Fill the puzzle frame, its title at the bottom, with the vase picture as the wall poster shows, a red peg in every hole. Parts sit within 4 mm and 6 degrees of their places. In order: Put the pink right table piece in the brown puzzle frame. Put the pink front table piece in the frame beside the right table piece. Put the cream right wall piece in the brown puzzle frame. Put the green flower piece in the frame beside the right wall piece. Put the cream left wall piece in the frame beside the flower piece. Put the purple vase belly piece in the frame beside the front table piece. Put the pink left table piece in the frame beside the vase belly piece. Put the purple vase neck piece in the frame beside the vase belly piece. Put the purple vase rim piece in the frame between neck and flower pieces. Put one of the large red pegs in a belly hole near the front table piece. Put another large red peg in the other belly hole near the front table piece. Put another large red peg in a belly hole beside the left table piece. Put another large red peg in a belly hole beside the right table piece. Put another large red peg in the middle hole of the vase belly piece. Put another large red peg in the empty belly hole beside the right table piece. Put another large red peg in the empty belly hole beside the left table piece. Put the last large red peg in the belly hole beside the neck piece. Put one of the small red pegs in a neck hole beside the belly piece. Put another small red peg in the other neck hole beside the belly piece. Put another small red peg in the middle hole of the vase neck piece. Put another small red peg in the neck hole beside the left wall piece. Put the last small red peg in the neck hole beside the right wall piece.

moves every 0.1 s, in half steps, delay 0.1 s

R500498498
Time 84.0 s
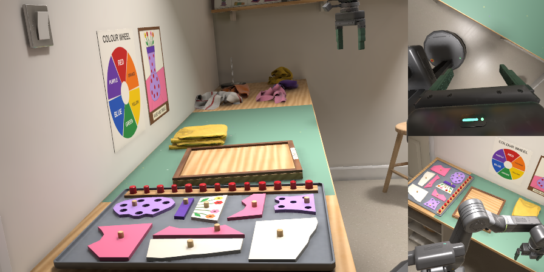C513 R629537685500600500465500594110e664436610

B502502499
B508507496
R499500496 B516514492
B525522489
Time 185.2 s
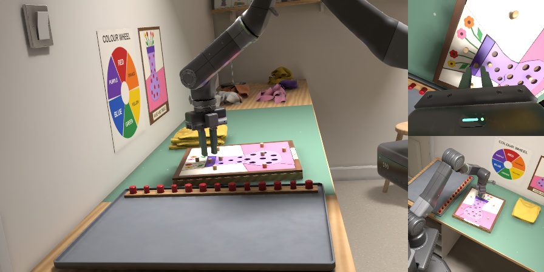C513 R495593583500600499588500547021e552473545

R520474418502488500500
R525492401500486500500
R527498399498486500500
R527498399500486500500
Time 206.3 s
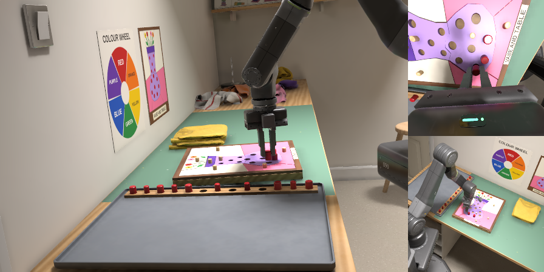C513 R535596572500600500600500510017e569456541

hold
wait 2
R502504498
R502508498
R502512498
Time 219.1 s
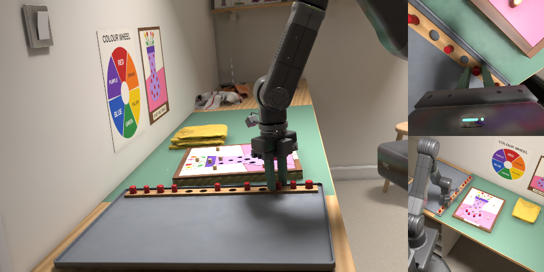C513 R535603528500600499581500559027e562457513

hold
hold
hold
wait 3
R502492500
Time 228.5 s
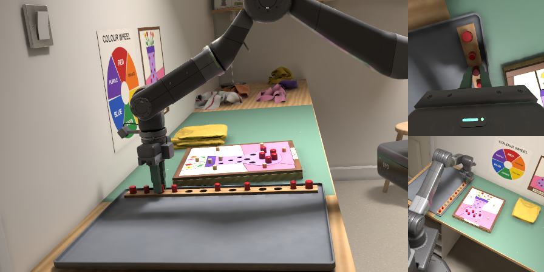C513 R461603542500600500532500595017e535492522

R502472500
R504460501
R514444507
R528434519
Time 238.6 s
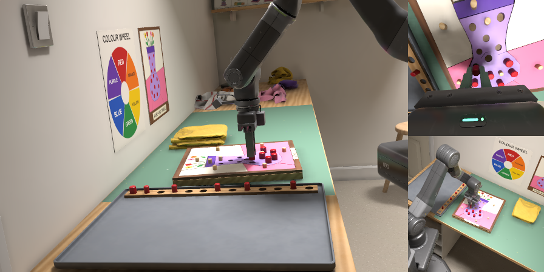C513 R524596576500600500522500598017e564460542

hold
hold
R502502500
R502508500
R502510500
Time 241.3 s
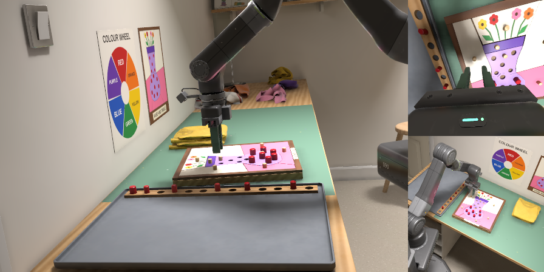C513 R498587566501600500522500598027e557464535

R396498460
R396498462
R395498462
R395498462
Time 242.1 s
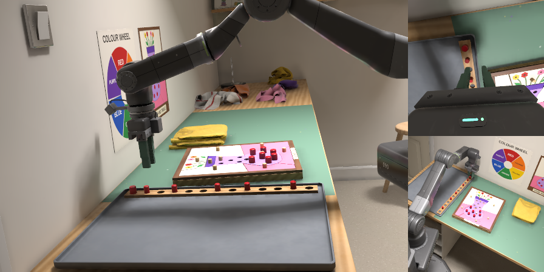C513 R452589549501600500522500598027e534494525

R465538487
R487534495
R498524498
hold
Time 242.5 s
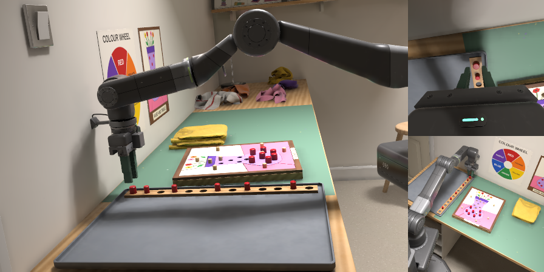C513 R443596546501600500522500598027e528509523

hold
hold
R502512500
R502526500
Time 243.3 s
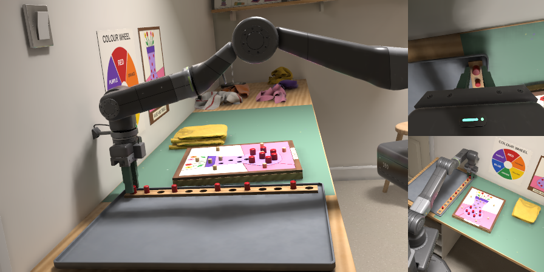C513 R443603546500600500522500598027e527513524

hold
R502498498500500500483
hold
hold
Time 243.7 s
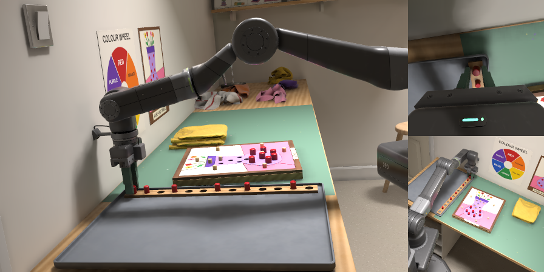C513 R443603546500600500522500598027e527513524

hold
hold
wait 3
R504490499
R504482499
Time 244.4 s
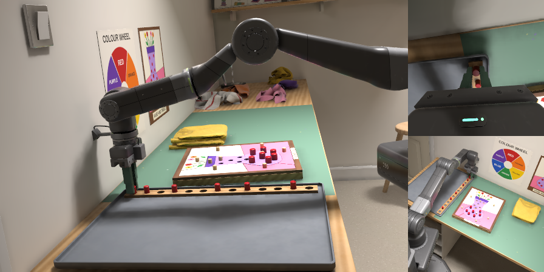C513 R443603546500600500522500598017e527514524

R502470500
R504460501
R518442507
R536432515
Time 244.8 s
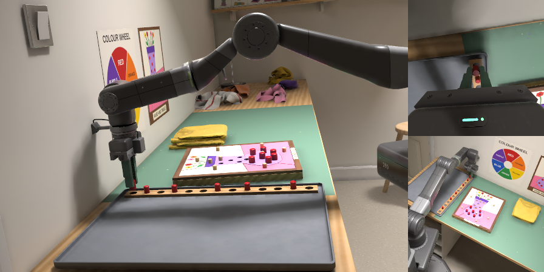C513 R443598546500600500522500598017e528510524

R563440528
R585460538
R597478546
R599492547
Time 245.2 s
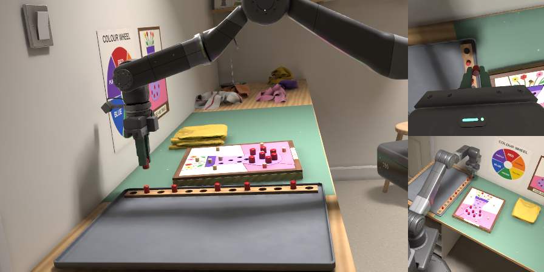C513 R455586552500600500522500598017e536490527

R599498546
R599498546
R599498547
R599498547
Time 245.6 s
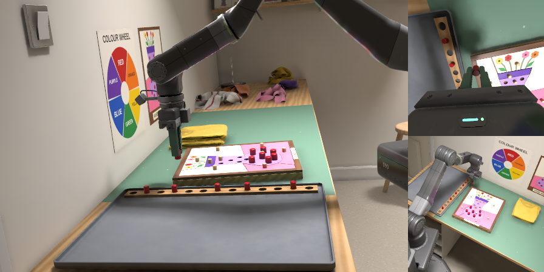C513 R476585562500600500522500598017e547475532

R599498546
R599498546
R599498547
R599498547
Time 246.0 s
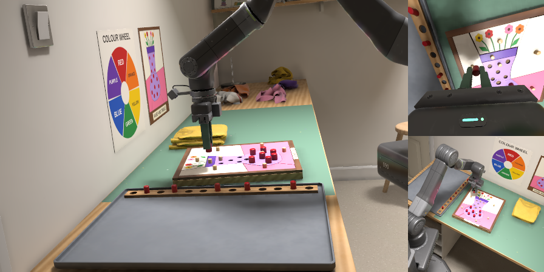C513 R497585573500600500522500598017e557465538

R599504546
R590514541
R562530526
R531542512
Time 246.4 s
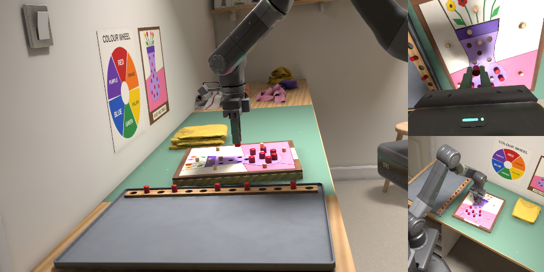C513 R517587583500600499522501598017e566459545

R513542504
R504532501
R502516500
hold
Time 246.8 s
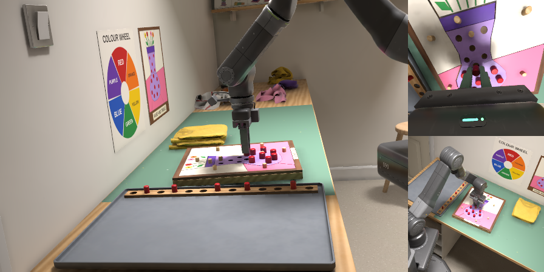C513 R521595585500600500522500598017e563463548

hold
hold
R502502498
R501508496
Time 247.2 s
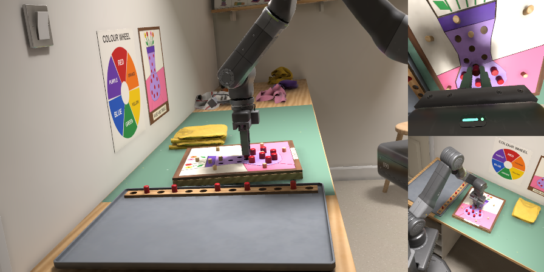C513 R521596585500600500522500598017e563463548

R502510498
R502510498
R502508500
R502506500
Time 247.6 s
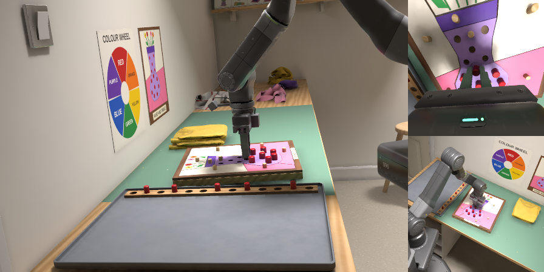C513 R521599585500600500522500598017e562465548

hold
hold
hold
R502498498500500500510
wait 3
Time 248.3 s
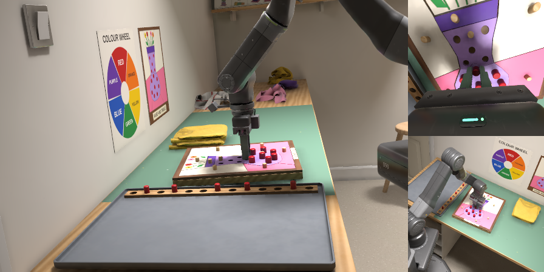C513 R521599585500600500522500598017e561465549

hold
hold
R502494500
R502490500
R502480500
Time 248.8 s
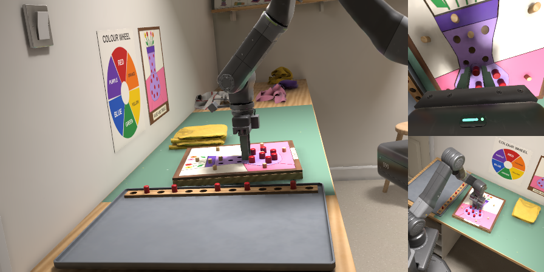C513 R521599585501600500522500598027e561465549

R504466497
R497454486
R487450466500496500500
R474458440500492500496
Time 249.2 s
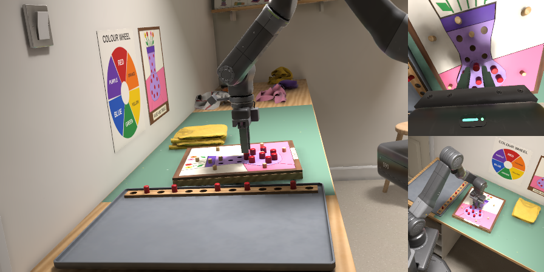C513 R521593584500600500522500598027e564461547

R463478418500490500500
R457492407500490500500
R456498403500490500500
R456498403500488502500
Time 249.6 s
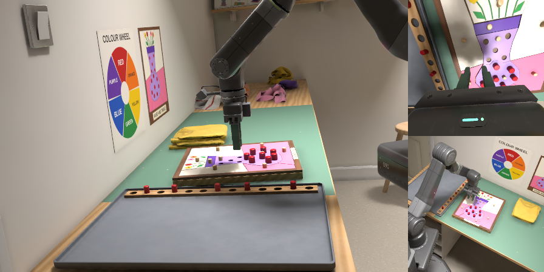C513 R513587568501600500515500599027e564458536

R456498403498488502500
R458504404498488500500
R459514408498490500500
R466526423500492500500
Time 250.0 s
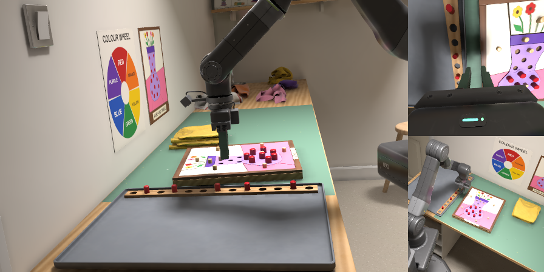C513 R504588547500600500507500600023e560459524

R477534447500494500500
R488536472
R496532491498498502500
R502522498
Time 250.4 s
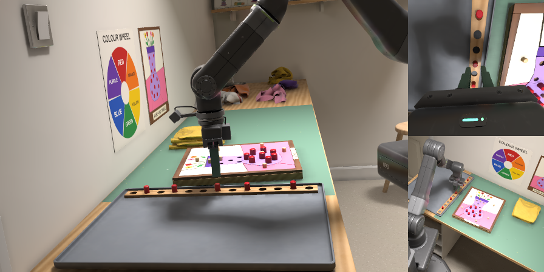C513 R498595535501600500502500600023e554465518

R502510500
hold
hold
hold
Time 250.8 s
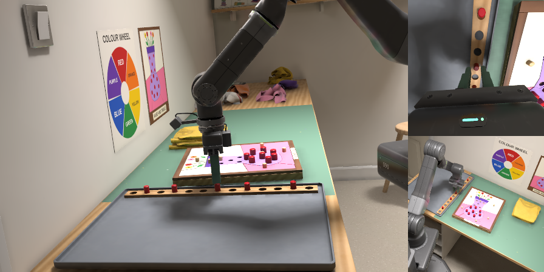C513 R498598535500600500502500600023e553466518

R502512500
R502526500
R502526500
R502516500
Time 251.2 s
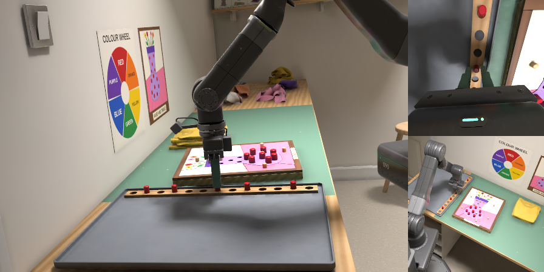C513 R498601535500600500502500600023e551468518

R502506500
hold
R502498500500500500485
hold
hold
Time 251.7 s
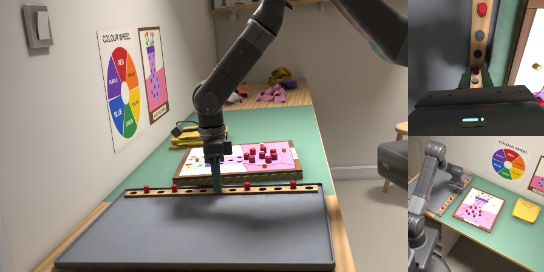C513 R498603535500600500502500600023e550469518

hold
hold
hold
R502494500
R502486500
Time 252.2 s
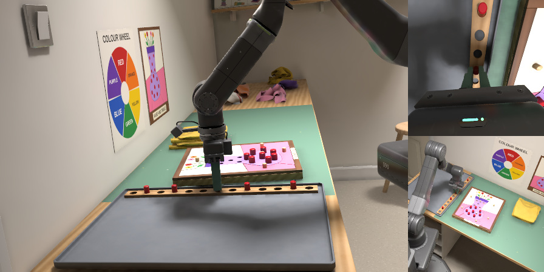C513 R498603535500600500502500600013e550469518

R502472500
R502460502
R507446513500498500500
R512436528500496500500
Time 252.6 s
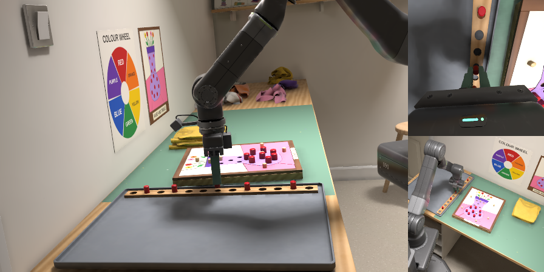C513 R498598535500600500502500600013e553466518

R523442555500492500500
R532458577500490500500
R537476593500488500500
R540490596502486500500
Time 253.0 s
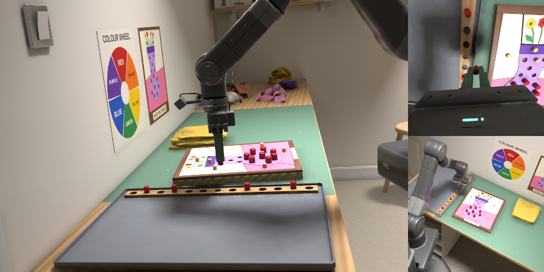C513 R502586546500600499496501600013e561459524

R540498598502486500500
R540500596502486500500
R539508594500486500500
R535518585500488500500
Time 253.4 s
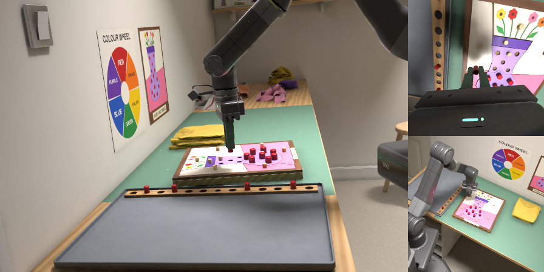C513 R510585567500600499486501599013e564458535

R524532556502492500500
R513540526502496500500
R505538507
R502528500
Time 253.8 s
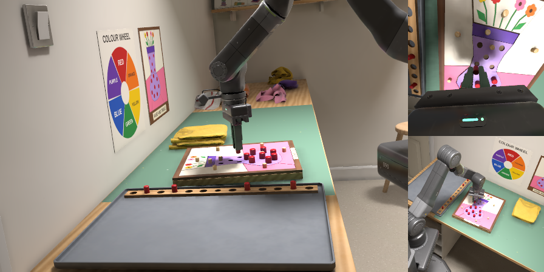C513 R515592580500600499480501598013e562462544

R502514498
hold
hold
R502504500
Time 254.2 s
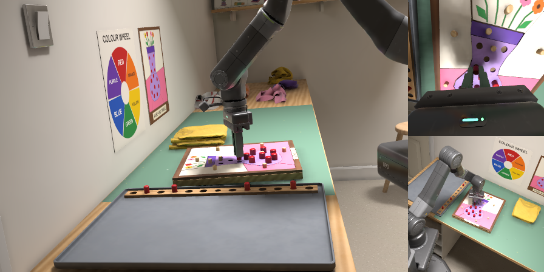C513 R515596580500600500479500598013e560464545

R502510500
R502512500
R504510497
R504508497
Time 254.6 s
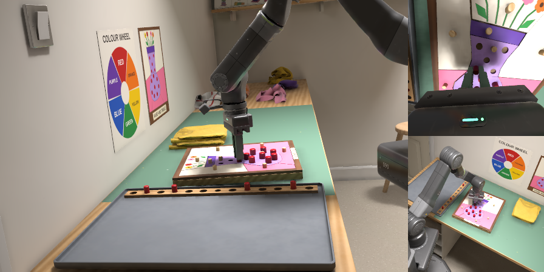C513 R516598581500600499480501598013e559465545

R502506498
hold
hold
R502500500500500500510
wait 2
